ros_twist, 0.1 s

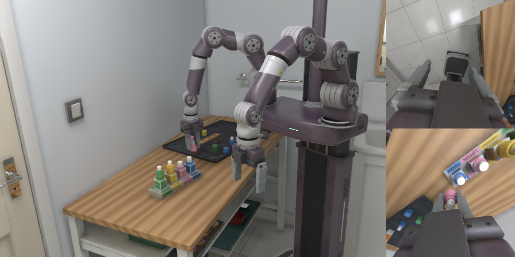R 333 -345 141, 0 0 -100, 99 -17 0, 31. L 483 172 212, 0 0 -100, 0 -100 0, 94. Base. Camera 1182 909 742, -53 -78 -32, -82 58 -5

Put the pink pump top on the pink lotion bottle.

right_twist: {linear: {x: 0.143, y: 0.049, z: 0.037}, angular: {x: -0.08, y: 0.00, z: 1.71}}
right_gripper: {position: 0.021}
left_twist: {linear: {x: 0.000, y: 0.000, z: 0.000}, angular: {x: 0.00, y: 0.00, z: 0.00}}
left_gripper: {position: 0.094}
cmd_vel: {linear: {x: 0.000, y: 0.000}, angular: {z: 0.00}}
